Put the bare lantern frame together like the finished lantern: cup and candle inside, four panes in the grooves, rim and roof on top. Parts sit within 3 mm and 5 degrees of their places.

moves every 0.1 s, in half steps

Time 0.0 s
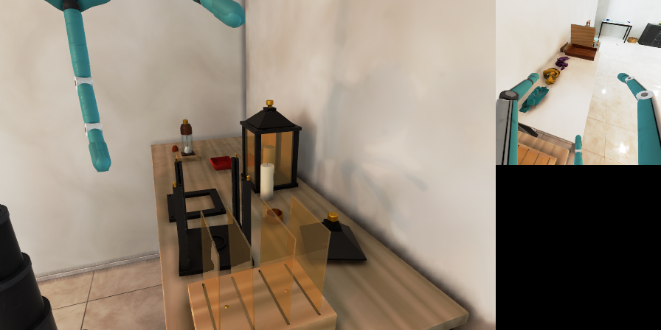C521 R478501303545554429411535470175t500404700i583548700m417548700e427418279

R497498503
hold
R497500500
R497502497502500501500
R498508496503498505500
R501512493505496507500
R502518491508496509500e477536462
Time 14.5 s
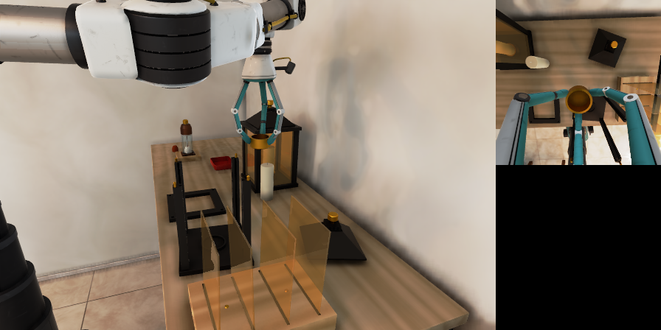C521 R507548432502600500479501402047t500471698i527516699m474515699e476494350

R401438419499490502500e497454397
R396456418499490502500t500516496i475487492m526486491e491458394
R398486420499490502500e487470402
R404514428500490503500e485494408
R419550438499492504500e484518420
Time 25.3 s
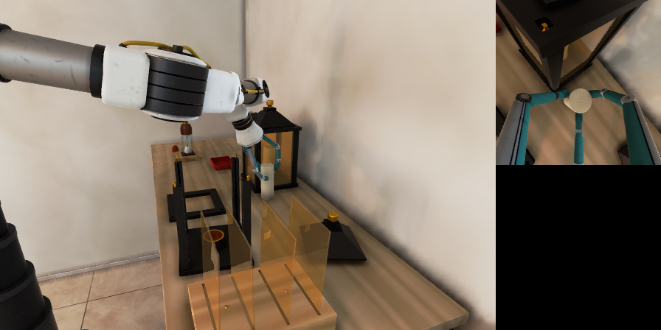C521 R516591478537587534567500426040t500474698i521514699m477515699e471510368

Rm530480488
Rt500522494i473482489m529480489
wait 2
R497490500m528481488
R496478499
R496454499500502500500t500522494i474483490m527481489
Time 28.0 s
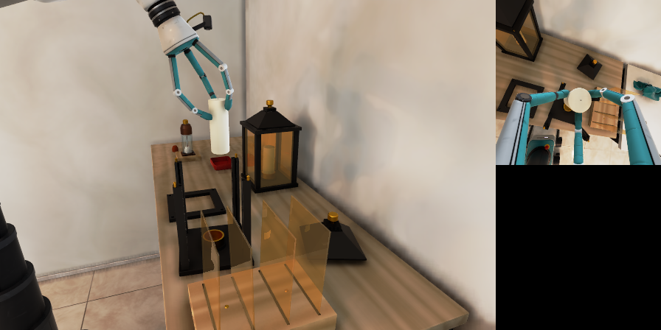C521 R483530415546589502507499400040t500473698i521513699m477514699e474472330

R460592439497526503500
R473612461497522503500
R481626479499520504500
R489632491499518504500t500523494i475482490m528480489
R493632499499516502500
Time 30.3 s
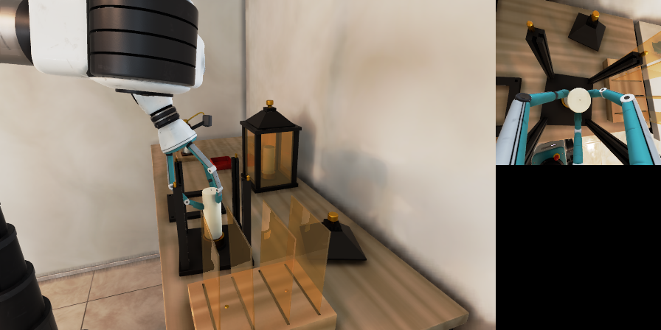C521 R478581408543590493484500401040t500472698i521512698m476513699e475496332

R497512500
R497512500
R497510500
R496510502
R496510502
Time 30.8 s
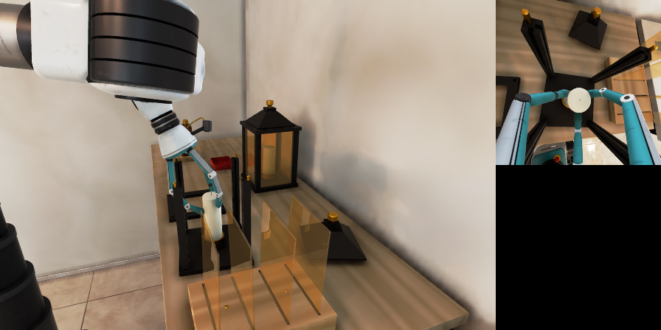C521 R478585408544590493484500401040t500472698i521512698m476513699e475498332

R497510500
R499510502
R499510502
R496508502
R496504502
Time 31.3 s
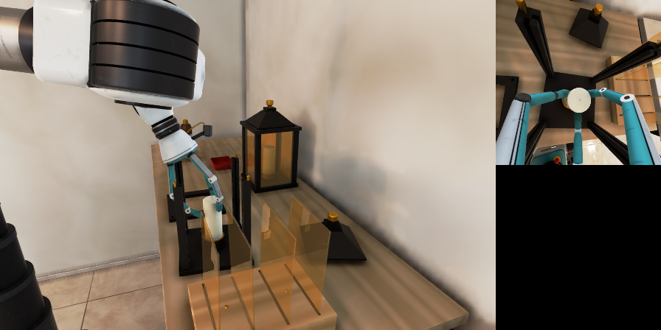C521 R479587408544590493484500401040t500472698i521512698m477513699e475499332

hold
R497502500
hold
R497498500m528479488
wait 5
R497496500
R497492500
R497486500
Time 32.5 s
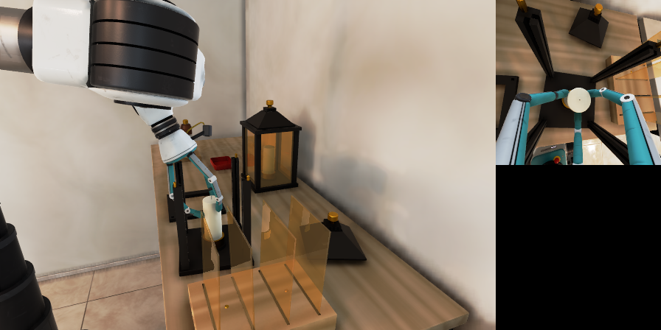C521 R478587408544590493484500401040t500472699i521512698m477512699e475499332

R496480502
R496474502
R497472503
R499472502
R497476500
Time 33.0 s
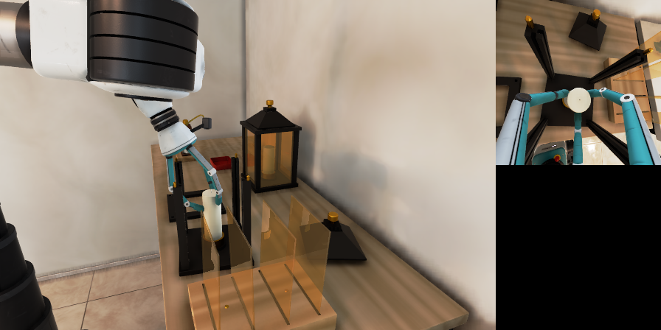C521 R478582408544590493484500401040t500472699i521512698m477512699e475497331

R497480500
R497486500
hold
hold
Rt499525493i477481490
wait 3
R496498502
R496500502
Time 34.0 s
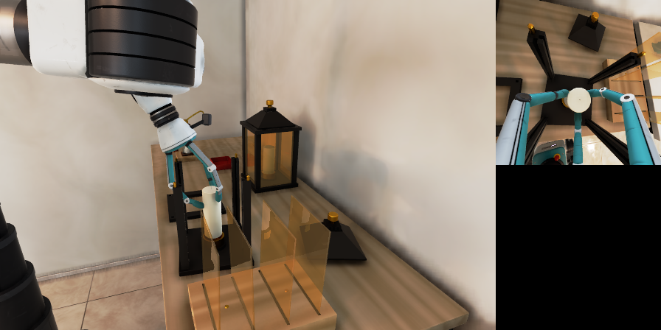C521 R478580408544590493484500401040t500472699i522511698m477512699e475496331

R496504502499500502500
R496506502
R496508502
R496510502
R497510500
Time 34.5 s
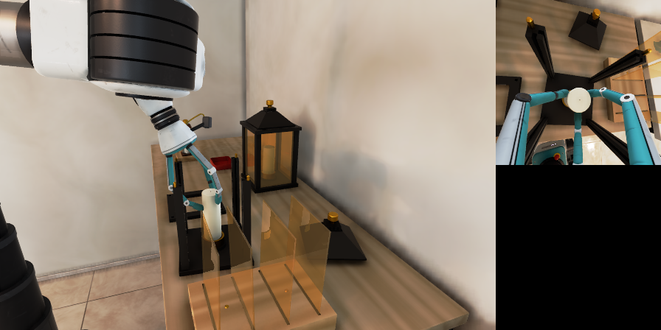C521 R478582408543590493484500401040t500472699i522511698m477512699e475497332

R497512500
R497510500t499524493i478482491m527478488
R497512500
R497512500
R497510500
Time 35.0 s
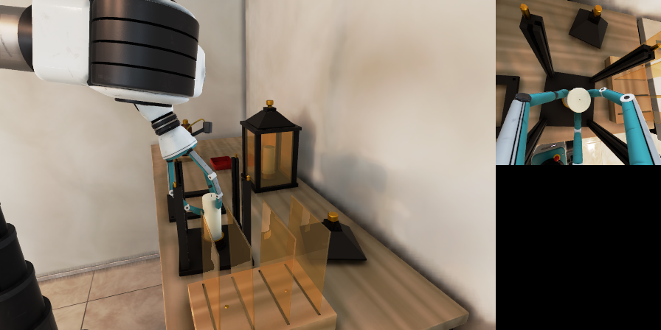C521 R478585408543590493484500401040t500472699i522511698m476512699e475499332

R496508502
R496506502
R496504502
R499502502
hold
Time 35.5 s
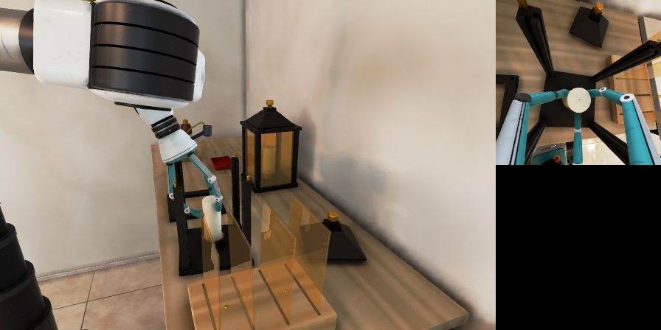C521 R478587408543590493484500401040t500472699i522511698m477512699e475500332

hold
R497498500
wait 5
R499496502
R499492502
R499486502
R496480502
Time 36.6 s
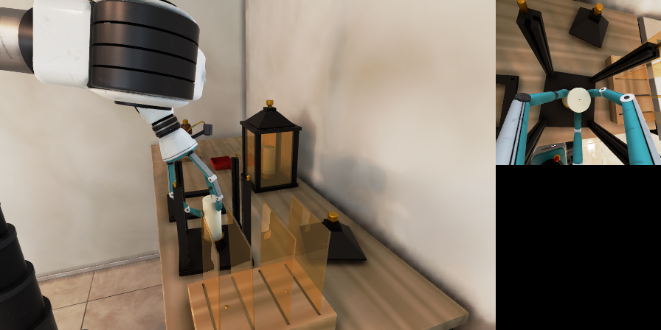C521 R478586408543590493484500401040t500472699i522511698m476512699e475499332

R496474502
R496472502
R497472500
R497476500
R497480500
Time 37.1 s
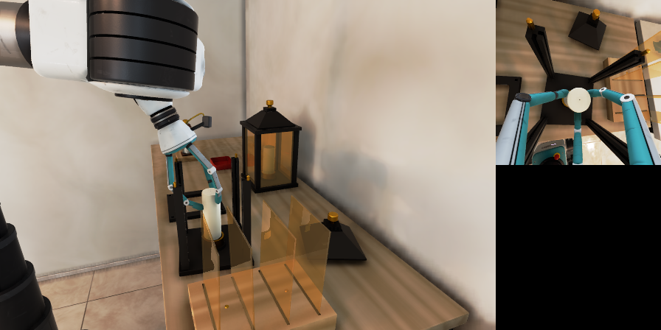C521 R478581408543590493484500401040t500472699i522511698m476512699e475497331

hold
Rt499525492i479481491m528479487
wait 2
Rt499529491i476481490m530477486
Rt499531490i474480489m531476485
R496496502t499530491m532476485
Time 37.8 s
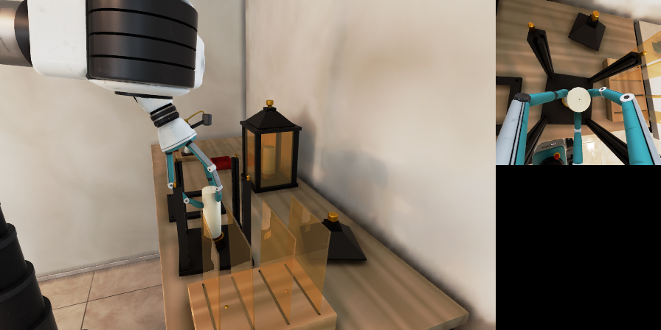C521 R478580408543590493484500401040t500471698i522510698m477512698e475497331

R496496502500500497500t499529491
hold
R497498500t499529491i475481489m531477485
R497500500
R497504500
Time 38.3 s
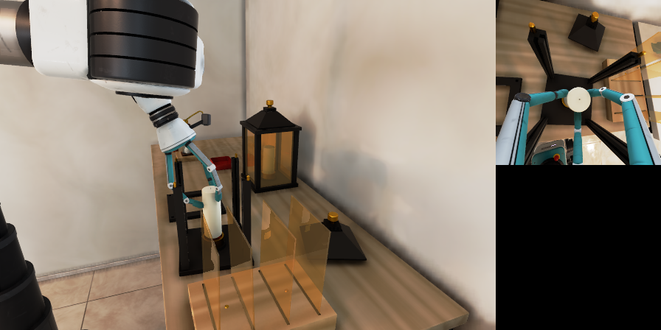C521 R478581408544590493484500401040t500471698i522510698m477512698e475497331

R497506500
R497508500
R496508502
R496510502
R496510502
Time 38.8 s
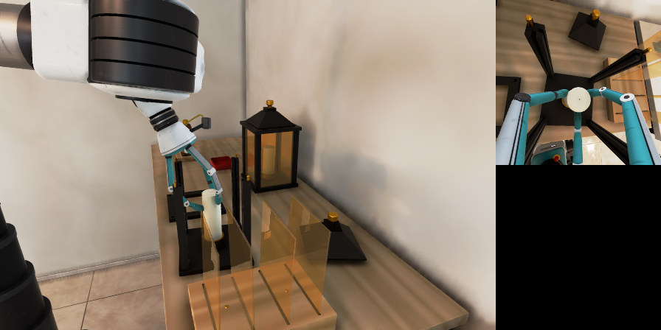C521 R478583408544590493484500401040t500471698i522510698m477512698e475498332

R497510500t499529491m530476485
R497510500
R497510500
R497510500
R497510500
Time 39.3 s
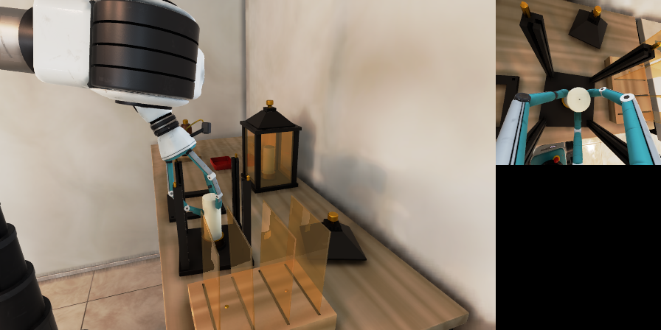C521 R478586408544590493484500401040t500471698i522510698m477511698e475499332

R497506500
R497504500
hold
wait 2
R499496502
R497492503
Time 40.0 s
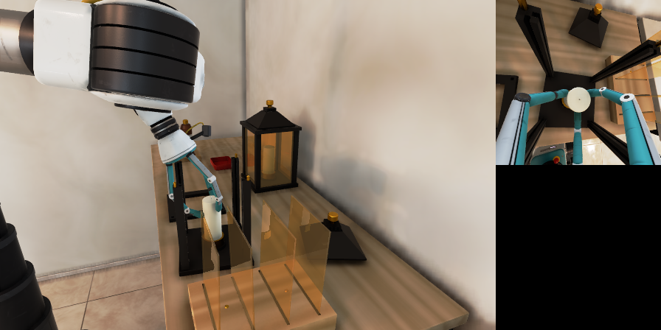C521 R478587407544590493484500401040t500471698i522510698m477511698e475500332

R497486503
R496480502
R497476500
R497474500
R497474500
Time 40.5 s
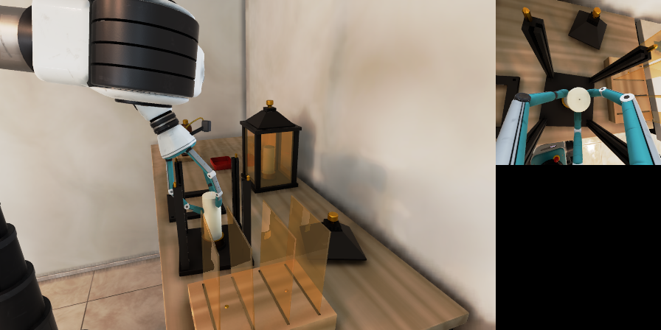C521 R478584407544590493484500401040t500471698i522510698m477511698e475499332

R496476502
R496480502
Rt499529491i475482490m530475485
R497492500
hold
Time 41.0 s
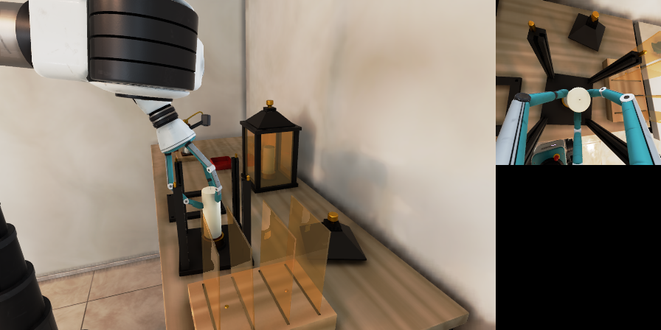C521 R478581408544590493484500401040t500471698i522511698m477511698e475497331

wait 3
R497496500501500498500
hold
R497496500503500500500
R497498500
R497500500
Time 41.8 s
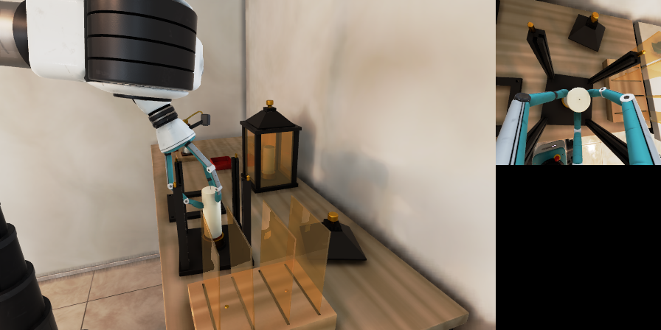C521 R478581407544590494484501401040t500471698i522511698m477511698e475497330

R497504500
R497506500
R497508500
R497508500
R497510500t499529491i477481490m530476486
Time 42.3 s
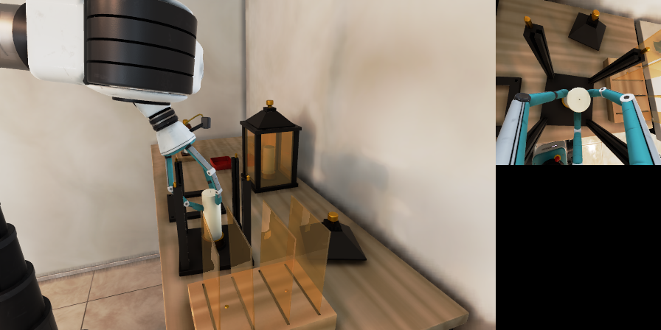C521 R478582407544590494484501401040t500471698i522511698m477511698e475498330

R497510500
R496510502
R496510502
R496510502
R497510500
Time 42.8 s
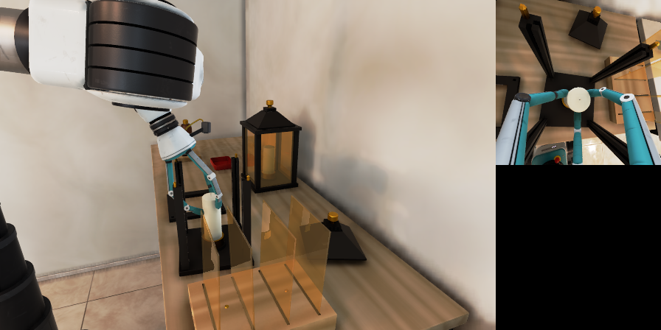C521 R478585407544590494484501401040t500471698i522511698m477511698e475500331

R497508500
R497506500
R497504500
hold
hold
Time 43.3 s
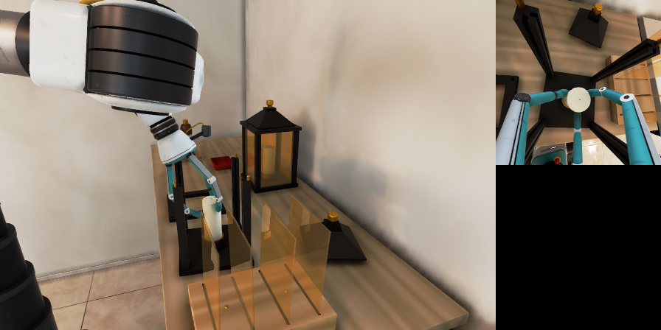C521 R478587407544590494484501401040t500471698i522511698m477511698e475501331

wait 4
R497500503501500498500
hold
R497502503500500497500
R496502502500500497500
R496504502
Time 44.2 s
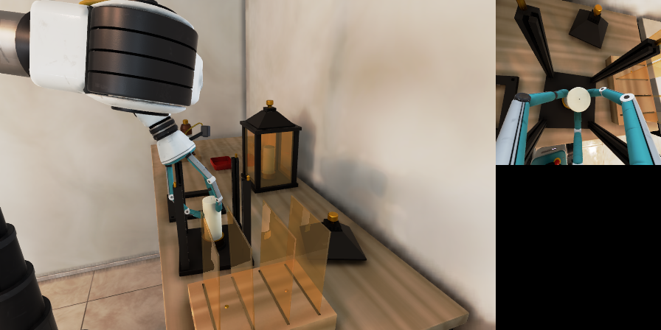C521 R478587407545589494484502401040t500471698i522510698m477512698e475501331

R497504500501500498500
hold
R499502502t499530491i475482490m529474486
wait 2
R497498500
hold
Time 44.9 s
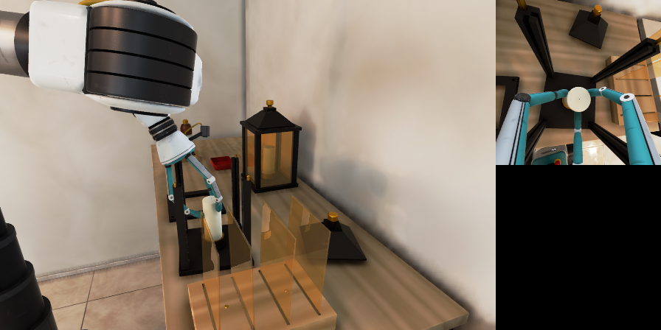C521 R478587407545589494484502401040t500471699i522510698m477512698e475501331

hold
hold
R497496500
hold
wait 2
R497502503t499521494i482488494m522482491
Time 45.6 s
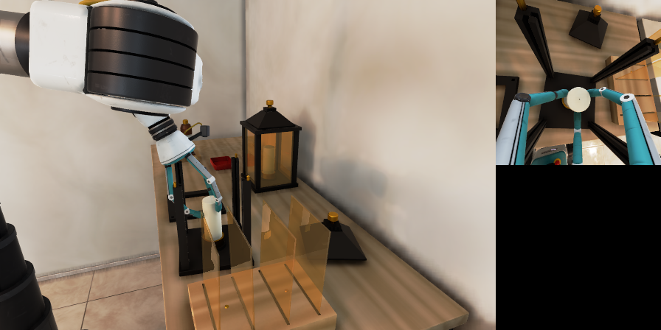C521 R478587407545589495484502401040t500471699i522510698m477511698e475501331

R497504503t500506499i495496499m507494498
Rt500499500i501500500m499500500
Rt500499500i501501500m499500500
Rt500499500i501501500m498500500
Rt500498500i501501500m498501500
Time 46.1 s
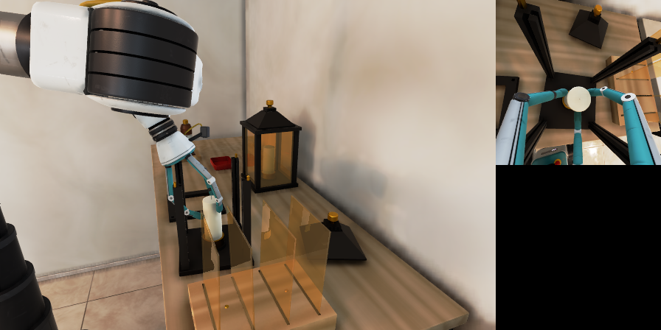C521 R478588407545589495484502401045t500468699i524512699m475513698e475501331

Rt500494500i507504500m493504500
Rt500491500i509506500m491506500
Rt500495501i507506501m493505501
Rm497503501
R496492502
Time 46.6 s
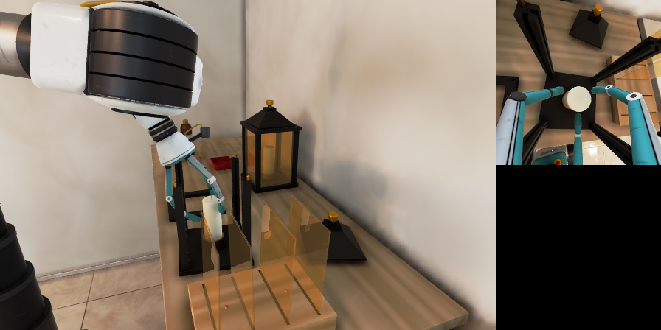C521 R478588407545589495484502401065t500460700i534519700m466519699e474501331

R492486501t500502500i498499500m502500500
R486468501500502497500t500507500i493496500m507497500
R477452499501506496500t500512500i489494500m510494500
R474432493504514490500t500512500i489494500m510494500
R473418485507522482500t500512500i495497500m510494500
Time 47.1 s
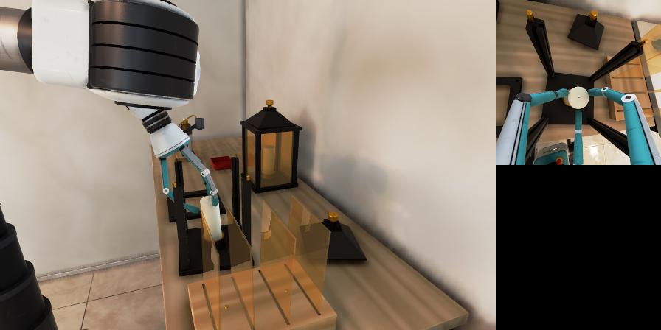C521 R475581407547588494481504402042t500472700i523514700m476514699e475499332

R480410475508532475500t500507498i491495497m508496498e507450514
R487410463509540471500t500521493i473484489m526485490e505424525
R498416456511548469500t500501501i497499501m502499501e504414522
R506424450512556474500t500506499i494497499m507496499e500410518
R513432448511560481500t500491503i511507504m490506504e495414506
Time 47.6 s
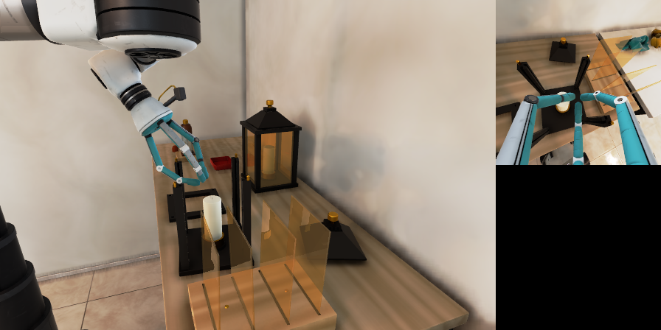C521 R475563399560578485455518412011t500486698i510506697m490506697e476484336

R520436446509562489500i507504502m493504502e490416494
R527438444504564501500t500494502e484416478
R533440441499564510500e480416465
R539444433496560520500e475422449
R546446426492556525500e473430442
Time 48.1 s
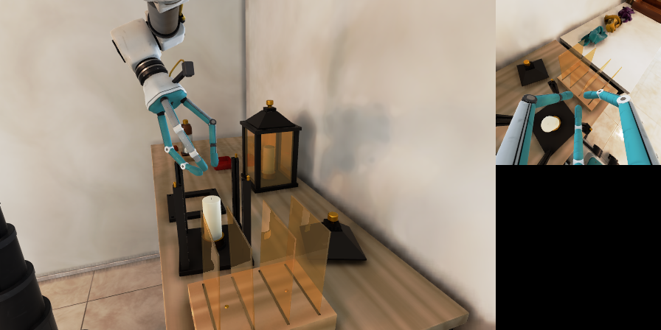C521 R480550385547579462421519442025t500481699i516510699m484509699e473466332

R552452415491548526500e471444435
R556462405492540525500e474472430
R555484402491528519500
R552508403494518513500
R544534416496510507500
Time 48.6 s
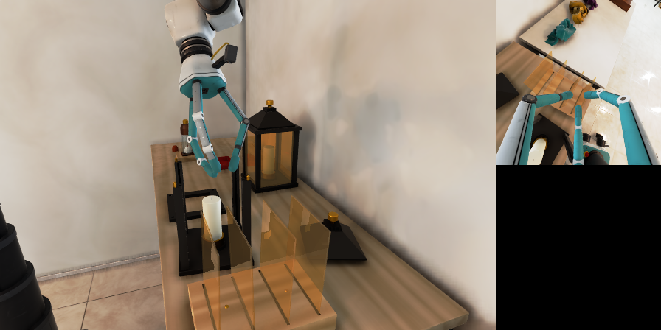C521 R491545364521582447406502465025t500481699i516510699m484509699e468461318

R533554434
R521558457
R511552478
R504538490
R500522497
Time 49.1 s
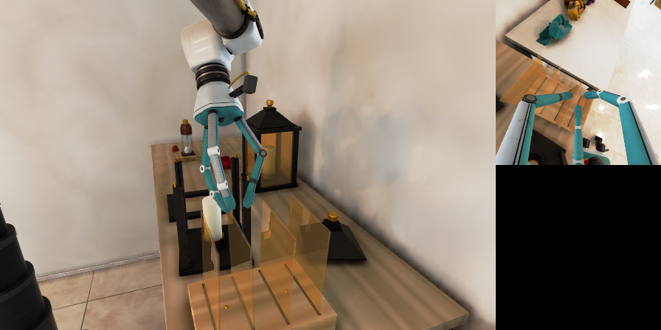C521 R496556355519582446406500467025t500481699i516510699m484509699e468467312

R497510500
hold
hold
hold
R496502502t500502500i499499500m501499500
R496508502t500503499i497498499m504498499
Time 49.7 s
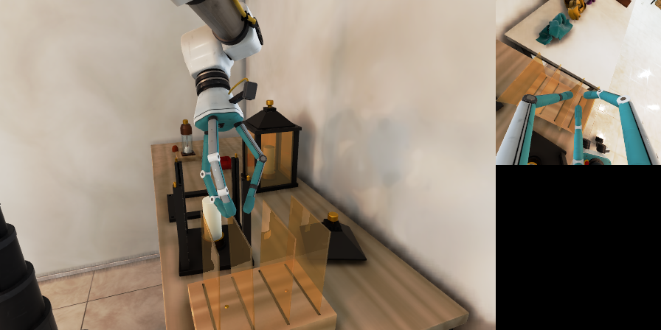C521 R496558355519582446406500467025t500481699i516510699m484509699e468468312

R496520502t500509497i490494496m511494496
R499530502498500499500t500503501i498499501m503499501
R499538502t500502500i498499500m502499500e506512508
R499538502t500508498i490494497m510494497
R499532502t500499501i501501501m498501501
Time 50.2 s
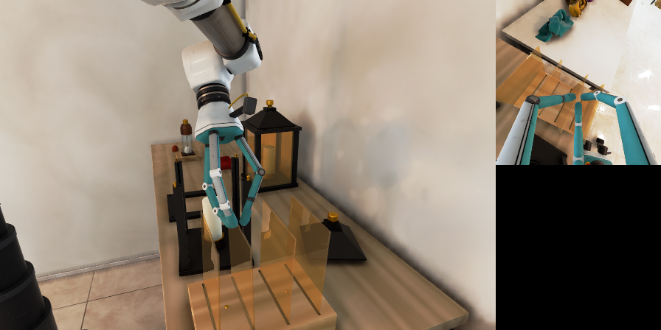C521 R496564355519582446406500467005t500490698i508504697m493504697e469470314

R497524500t500496502
R499514502t500495502i507504503m492504503
R499506502t500502500i499499501m501499501
R500500503t500506500i496497500m504497500
R502500504i495497500m505497500
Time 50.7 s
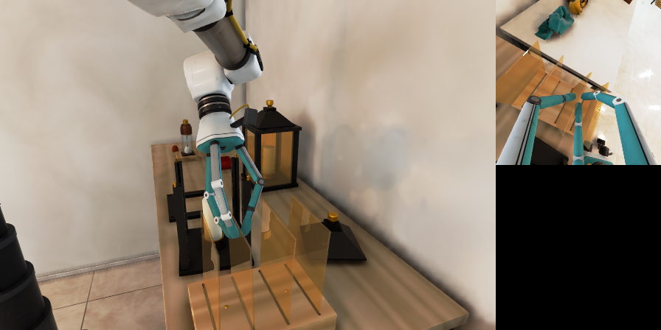C521 R497568355519582446406500467010t500489700i510506700m490506700e470472314

R505498504t500505500i495497500m505497500
R505498504t500501500i495497500m505497500
Ri495496499m501499499
R500498503t500507497i495496497m506496497
Rt500515495i488492494m513492494
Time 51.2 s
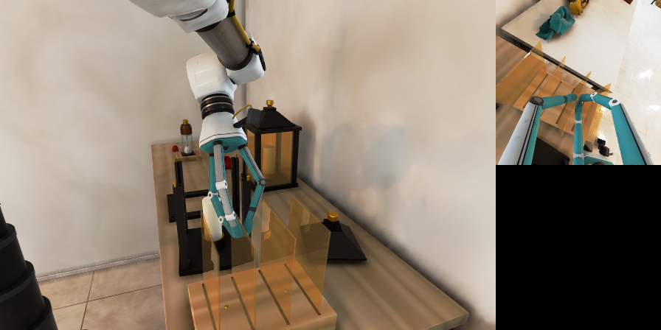C521 R498568355519582446406500467001t500492700i505504700m494504699e470472315

Rt500520492i481488490m521487490
Rt500519492i480486489m521486489
Rm520485489
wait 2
R497492500t500525489i472481484m528480484
R497484500t500526488i470479482m530479482
R497472500
R496460502t500527488
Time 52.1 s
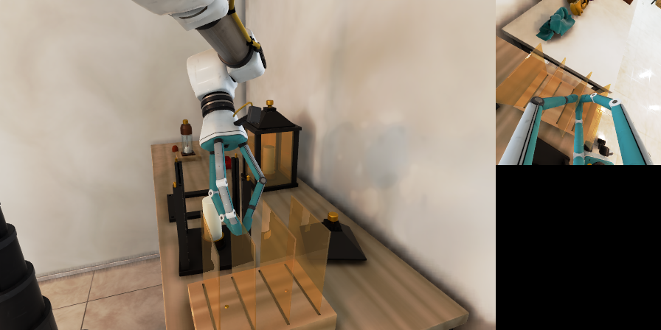C521 R498566355519582446406500467000t500494699i504504699m496504699e470471315

R495442503
R496426505
R498408506t500526488i471479482m530478482
R496394510498500499500e485456493
R497380516497502500500e486450501
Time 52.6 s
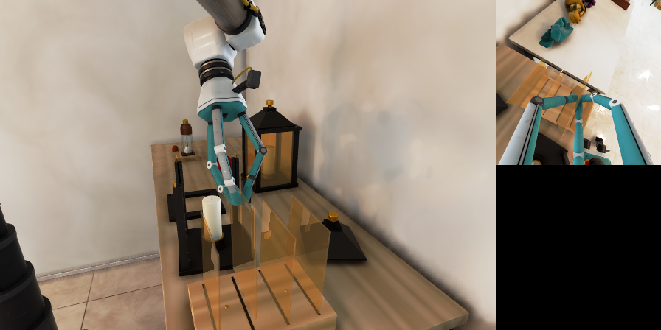C521 R498551356520582446406501467000t500494699i504504699m496503699e467465312

R494372522496502499500e485440514
R494370534496504499500e484426531
R493372544494504500500e484420547
R493378557493506499500e481412565
R492384570493506499500i472478482e484422579
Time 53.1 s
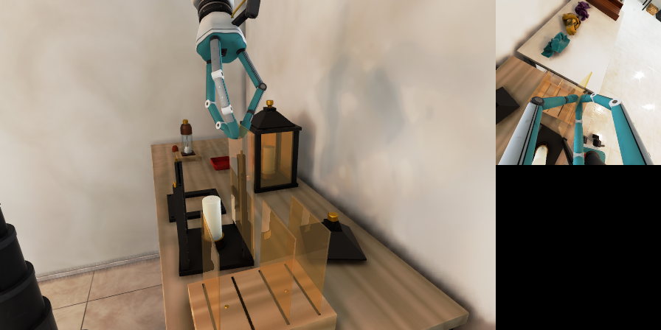C521 R497525363518580443405500469000t500494699i504503699m496503699e464449320

R493396584493506499500m529477482e483424596
R493408597493506499500e482434609
R491424608493506499500e486450620
R491440617493506499500e491472627
R490458621493506499500e490486631
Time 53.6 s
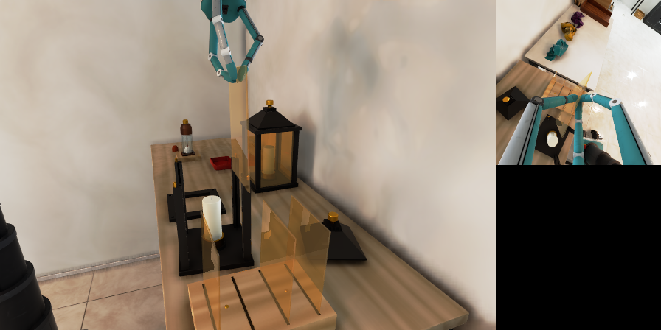C521 R496506383516577438404498474000t500493699i504503699m496503699e460436344

R491476624494506498500e487494634
R490492618494506498500e484504629
R491504608e483510620
R493512594e485518603
R493516578498502499500e486522586
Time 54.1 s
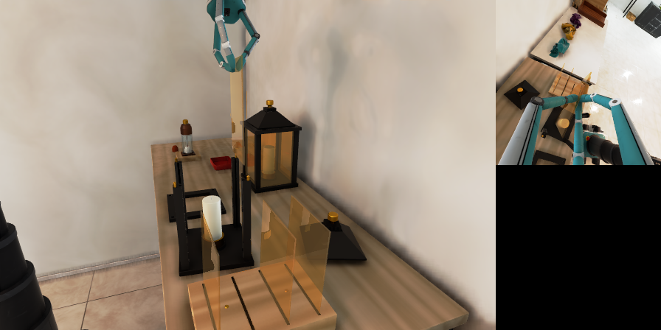C521 R494505407514574435403498477000t500493699i504503699m496503699e456436371

R493520560i472477482m528477482e492526567
R495518546e497524550
R496516529e498518533
R496510517e501514520
hold
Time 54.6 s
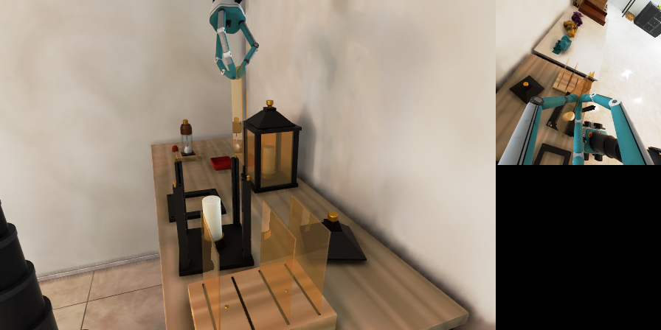C521 R494509416513574434402498478000t500493699i504503699m496503699e455440381

R495500503
Ri473477483
hold
hold
hold
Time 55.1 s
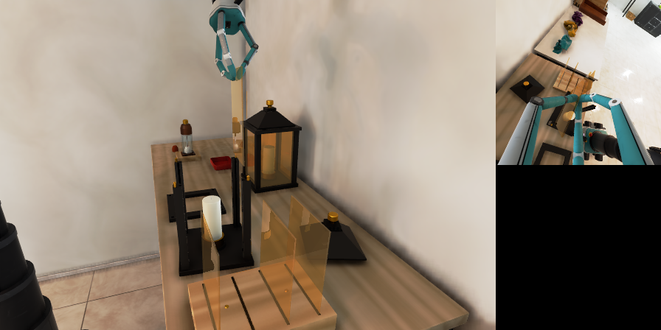C521 R494509416513574434402498478000t500493699i504502699m496502699e455440381

R496498502
R497500500
R497504500498500499500
R497508500
R497510500t500528487i474477483m527477482
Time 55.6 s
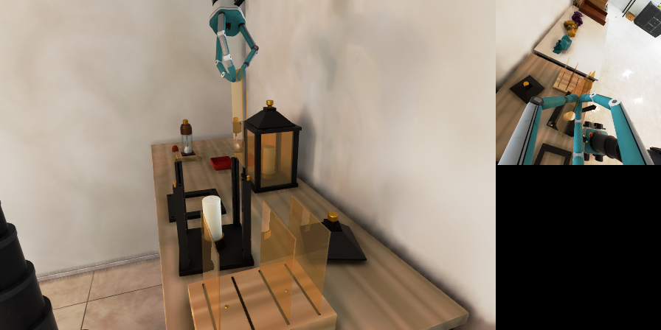C521 R494510416514574434402498478000t500493699i504502699m496502699e455441381

R499510502
R500510500
R497510500
R497510500
R496510502
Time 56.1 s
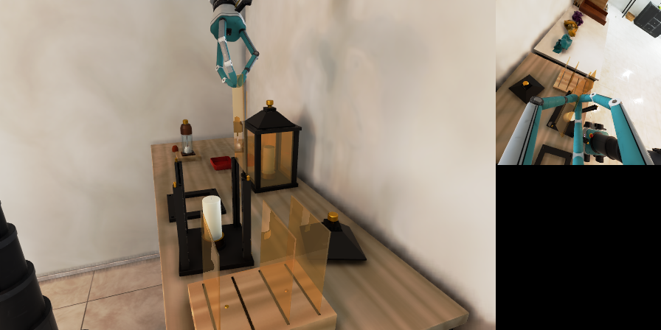C521 R494513416514574434402498478000t500493699i504502699m496502699e456442381

R497508503
R497508503503500500500
R496506502
R496506499504500501500i475477483
R495504496506500502500
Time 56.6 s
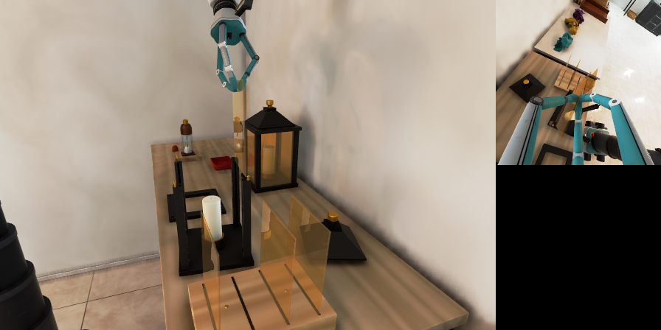C521 R494516416514575435402499478000t500493699i504502699m496502699e456443380

R498504493507500501500
R498504490507500501500
R499504489507500501500
R499502489
R499502489504500501500
